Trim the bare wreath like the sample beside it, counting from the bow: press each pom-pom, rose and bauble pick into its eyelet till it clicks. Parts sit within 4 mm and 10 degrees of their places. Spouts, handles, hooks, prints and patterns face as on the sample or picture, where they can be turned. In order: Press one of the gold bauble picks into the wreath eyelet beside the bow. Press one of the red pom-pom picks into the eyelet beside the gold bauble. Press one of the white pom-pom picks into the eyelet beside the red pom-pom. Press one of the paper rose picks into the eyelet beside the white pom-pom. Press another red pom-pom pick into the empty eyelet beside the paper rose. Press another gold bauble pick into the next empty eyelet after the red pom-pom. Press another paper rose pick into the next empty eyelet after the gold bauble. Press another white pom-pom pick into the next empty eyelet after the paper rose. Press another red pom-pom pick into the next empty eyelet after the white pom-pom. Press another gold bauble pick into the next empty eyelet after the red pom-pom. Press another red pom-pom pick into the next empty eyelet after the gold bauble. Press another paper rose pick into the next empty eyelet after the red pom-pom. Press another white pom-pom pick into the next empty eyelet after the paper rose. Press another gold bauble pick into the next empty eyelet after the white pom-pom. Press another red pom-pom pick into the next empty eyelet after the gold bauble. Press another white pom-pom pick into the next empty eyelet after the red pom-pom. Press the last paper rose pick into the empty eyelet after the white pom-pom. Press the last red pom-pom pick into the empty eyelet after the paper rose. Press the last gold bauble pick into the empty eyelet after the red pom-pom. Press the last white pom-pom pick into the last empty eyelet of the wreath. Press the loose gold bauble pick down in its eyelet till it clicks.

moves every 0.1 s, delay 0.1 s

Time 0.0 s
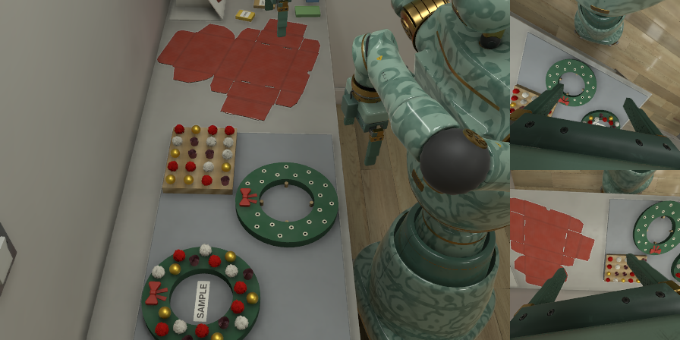C548 R515690552499600500524500403110e567650600 L556700454501600500524500403110e572638384

hold
L501500500 B499499503
B496496509
R501499500 B491492518
B486488528
B481485538
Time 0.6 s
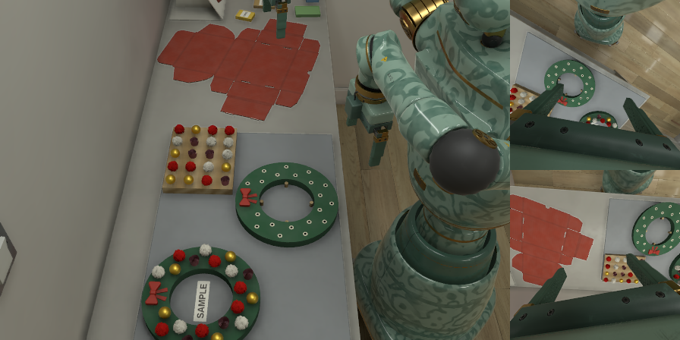C548 R514690549500600500528500404110e564650600 L560700454501600500528500404110e579638385

B478481547
B475477555
B472473562
B468471567
B466469573
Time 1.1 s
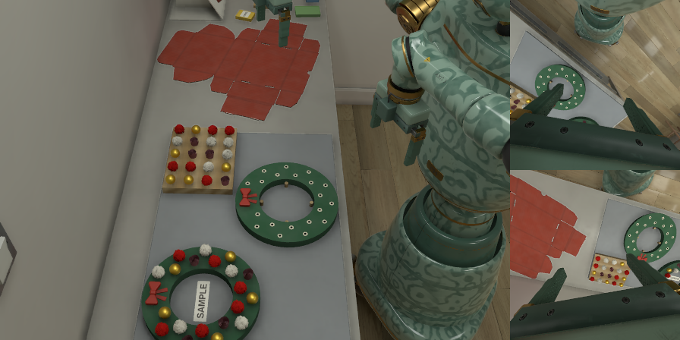C548 R512690538500600500548500412110e551650598 L577700454501600500548500412110e610638391

B465467577
B464465580
B462464584
B461464584
B462464582
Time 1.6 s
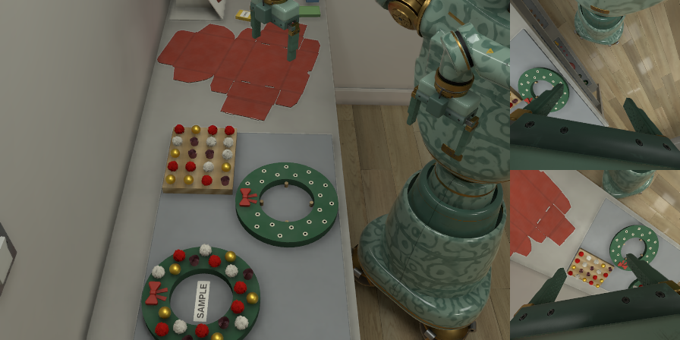C548 R515690522500600499571500430110e534650591 L601700461501600500571500430110e651638410

B462464582
B464466580
B465467577
B467470571
B469472565
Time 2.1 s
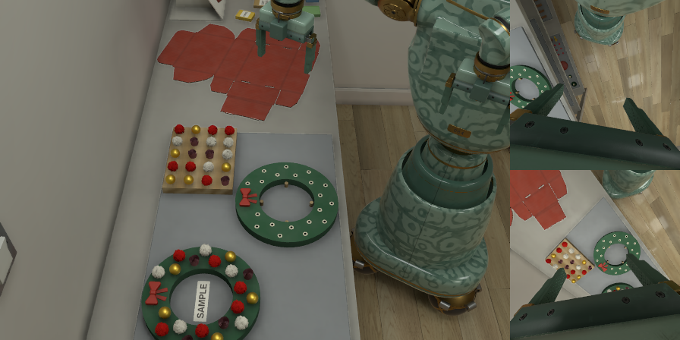C548 R521690508500600499588500453110e520650579 L621700474501600500588500453110e684638439

B472475559
B476478552
B480482544
B484485535
B488489525
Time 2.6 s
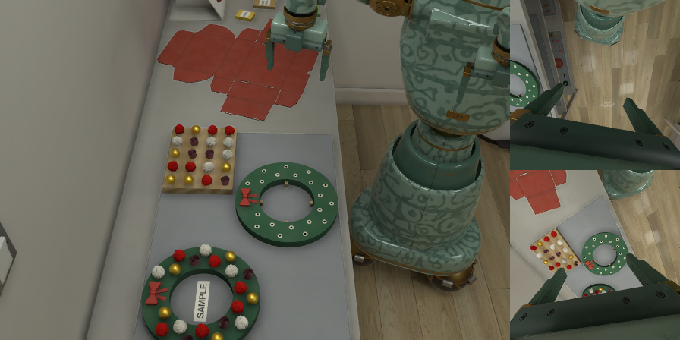C548 R527690500500600499595500470110e513650570 L631700485501600500595500469110e699638461

B492493516
B497498507
hold
hold
L500499500
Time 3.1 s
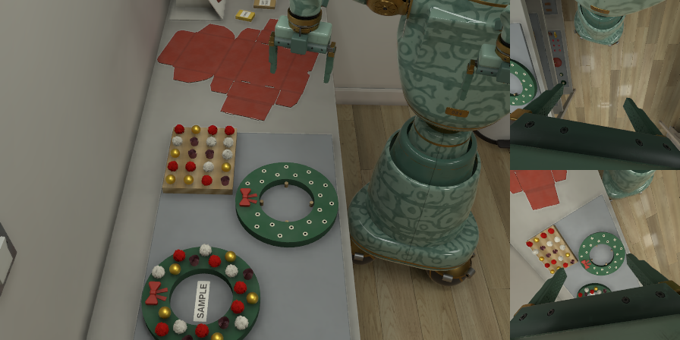C548 R528690499500600499596500472110e512650568 L633700486501600501596500472110e701638465

hold
hold
hold
hold
R500501500
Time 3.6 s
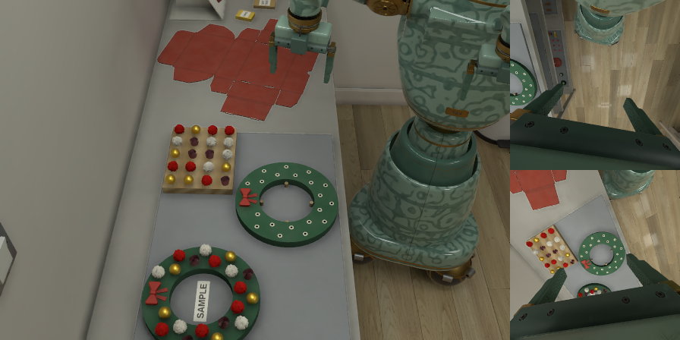C548 R528690499500600499596500472110e512650569 L633700486501600501596500472110e701638465

R500505497499500499500
R499510493498500497500
R497516489496500496500
R496521487495501496500e494519498
R494526485494502496500e493524499
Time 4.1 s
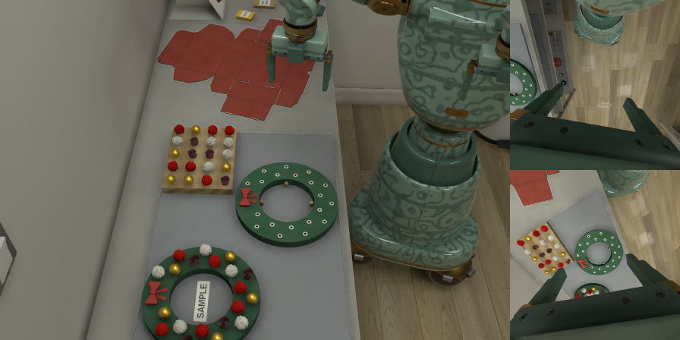C548 R527697494505600495596494472110e510655567 L633700486501600500596500472110e701638465

R490530485493502495500e494524501
R486533485492503495500e494527504
R482535486491504497500e495526508
R477537489490505499500e497526512 Le500500500
R472537493489505501500e498525515
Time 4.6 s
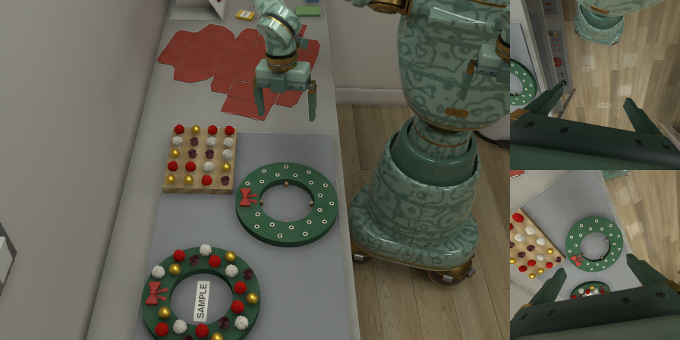C548 R518715487511597480593483468110e508668570 L633700486501600500596500472110e701638465

R467535498490505503500e499523518 Le500501499
R463532502491505505500e502518520
R460530507492505507500e503513521
R460525511493505509500
R461520514494504510500
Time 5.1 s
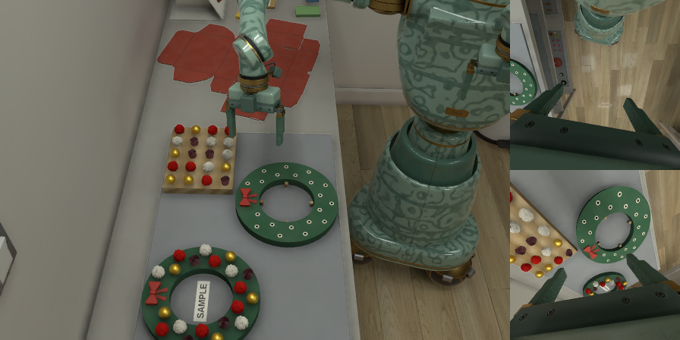C548 R499731488499594465592487462110e508676579 L633700486501600501596500472110e701638465

R465515515495502510500
R470511514497501510500
R476508512498501508500e501499511
R483505509499501506500e501498508
R491502506499500504500e501499505
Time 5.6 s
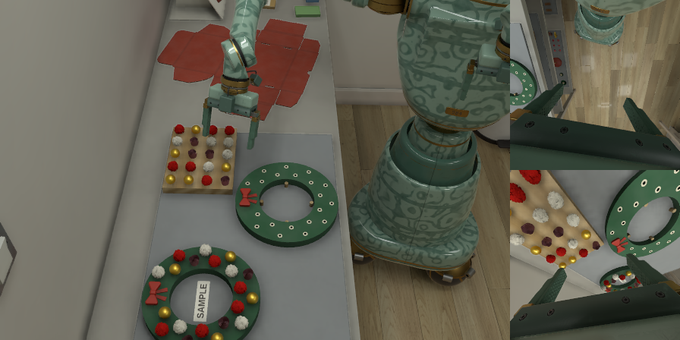C548 R484737494485591460592498460110e510678586 L633699486501600501596500472110e701638465

Re500499502 Le500501501
R500499500
hold
hold
hold
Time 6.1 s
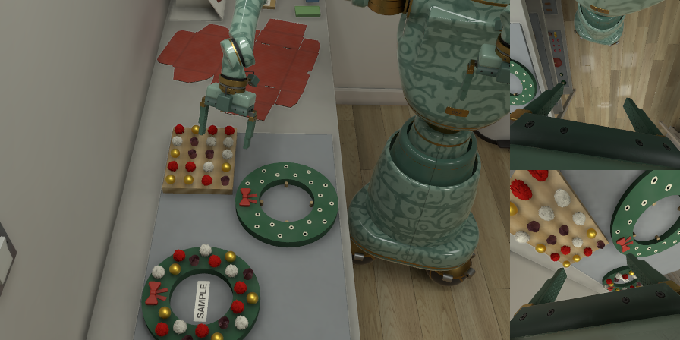C548 R483737495483590460592500461110e510677587 L633700486501600500596500472110e701638465

hold
R500508500500500500494
R500516500
R501522501500500500494
R500524501
R500525501500500500494
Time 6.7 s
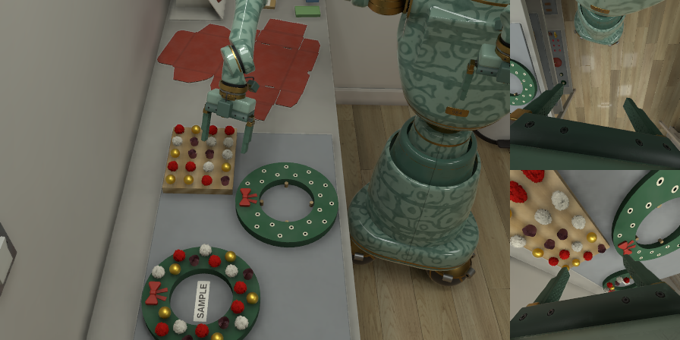C548 R484745495483590460592499461098e509678585 L633700486501600501596500472110e701638465

R500523500
R501519500500500500494
R501515501
R500508500499500500494
hold
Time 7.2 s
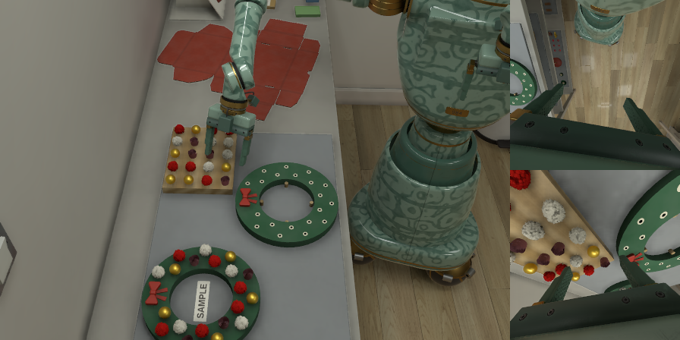C548 R484755495484590460592499461080e509679582 L633700486501600500596500472110e701638465

R501499501500500500494
R501499501
R500499500500500500494
hold
R500500500500500500494
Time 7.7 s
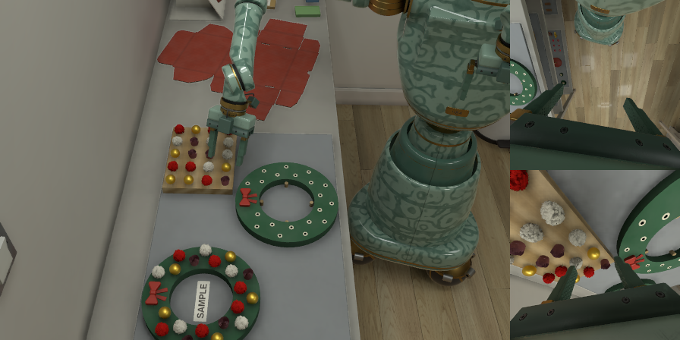C548 R483755495484590460592499461068e509679582 L633700486501600500596500472110e701638465

hold
R501499501500500500494
hold
R500499500500500500494
hold
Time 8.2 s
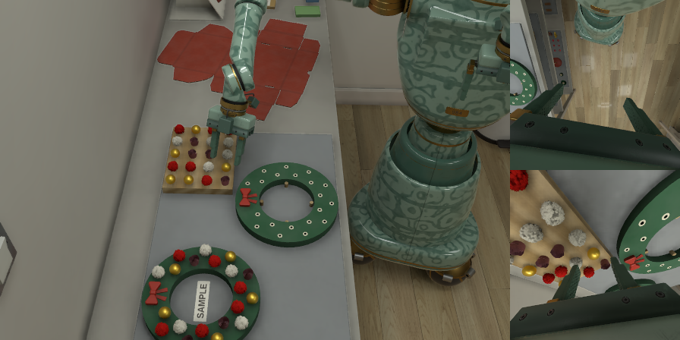C548 R484755495484590460592499461050e509679582 L633700486501600500596500472110e701638465

R500500500500500500494
hold
R501499501500500500494
hold
R500503500
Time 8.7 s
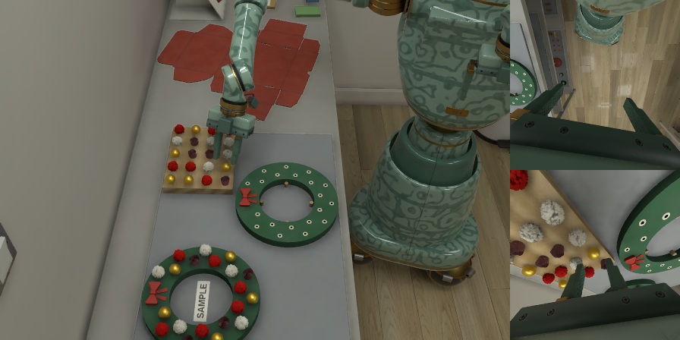C548 R484755495484590460592499461038e509679583 L633700486501600501596500472110e701638465

R500512500
R500518500
R500517500
R500511500
R500505500
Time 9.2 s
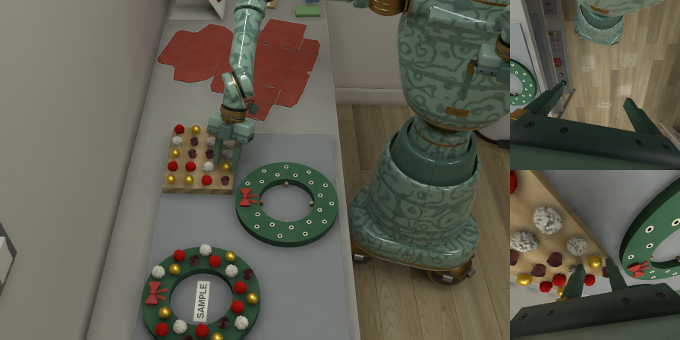C548 R484762494484590460592499461038e508680580 L633700486501600501596500472110e701638465

R500501501
hold
R500499501500500501494
hold
R501499500500500500494
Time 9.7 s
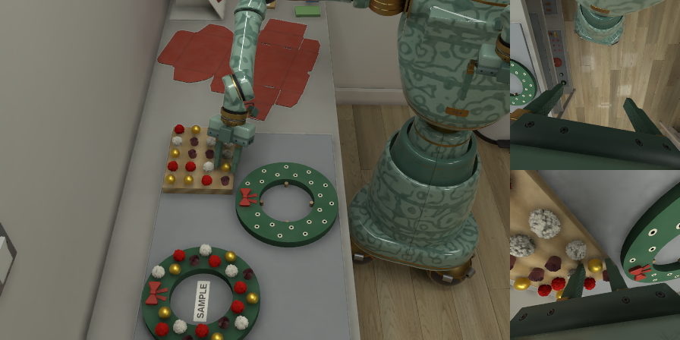C548 R483763495483590460592500461032e508681580 L633700486501600500596500472110e701638465

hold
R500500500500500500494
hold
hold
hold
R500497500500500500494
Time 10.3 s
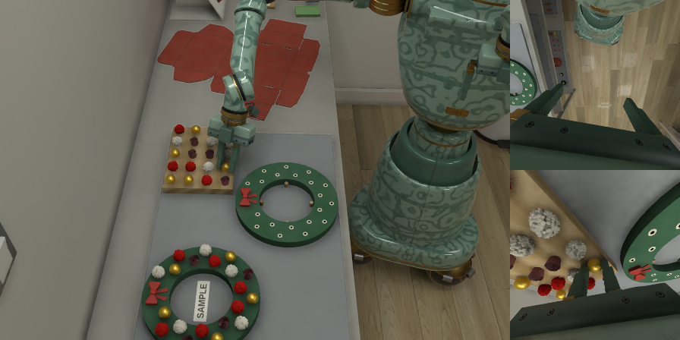C548 R484763495483590460592499461024e508681580 L633700486501600500596500472110e701638465

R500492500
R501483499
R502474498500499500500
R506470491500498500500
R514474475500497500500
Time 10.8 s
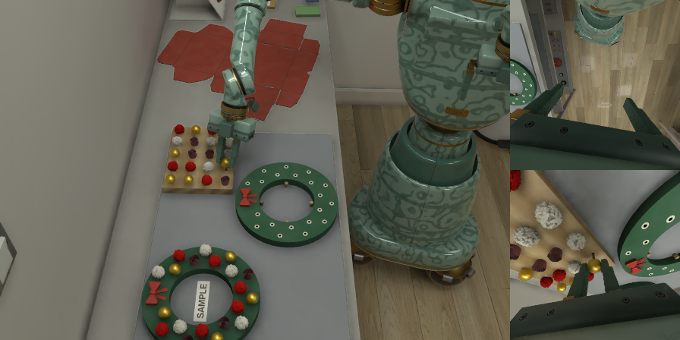C548 R484755494484590460592499461024e509679582 L633700486501600500596500472110e701638465

R522482461500497500500
R525491455500497500504
R526497454500497500500
R527500453500497500504
R525504456499498500500
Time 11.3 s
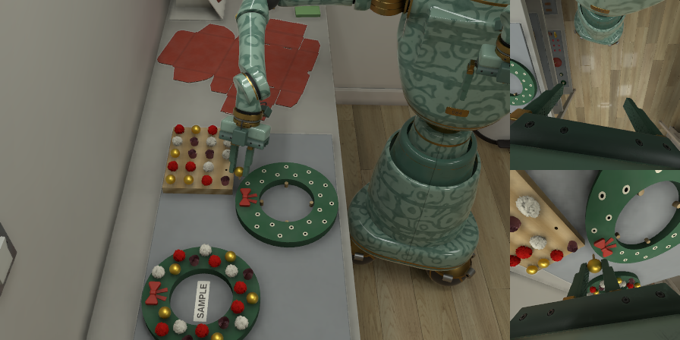C548 R496748473486590459594499467024e508681563 L633700486501600500596499472110e701638465

R521510465499498500500
R516514475500497500500
R509514486
R504512494
R501506499499499500500
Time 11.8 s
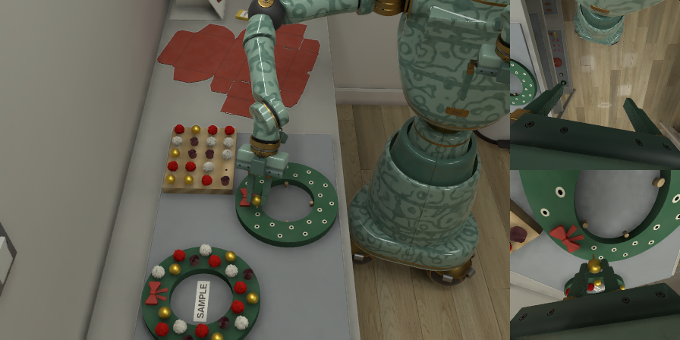C548 R504754458488590459595499470024e510685550 L633700486501600500596499472110e701638465

R500501501
hold
hold
hold
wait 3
R500502501
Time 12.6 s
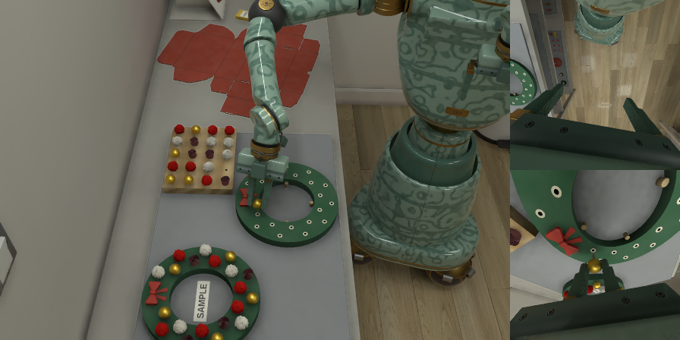C548 R504755458488590458596499471024e510685551 L633700486501600501596500472110e701638465

R500505501
R500508501
R501509500
R501512500
R500513500
